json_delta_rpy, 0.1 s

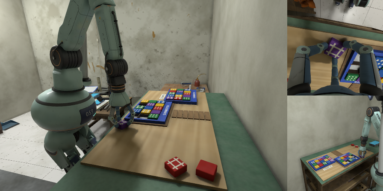R 302 -100 36, 0 0 -100, 36 93 0, 48, tips 0 -30 145, 29 15 146, -29 15 146. Base. Camera 600 -721 366, -27 92 -29, 96 27 -5

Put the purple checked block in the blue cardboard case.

{"arm": {"position": {"x": -0.1, "y": 0.0, "z": 5.0}, "rotation": {"roll": -0.1, "pitch": 0.5, "yaw": 0.5}, "grip": 0.23}}
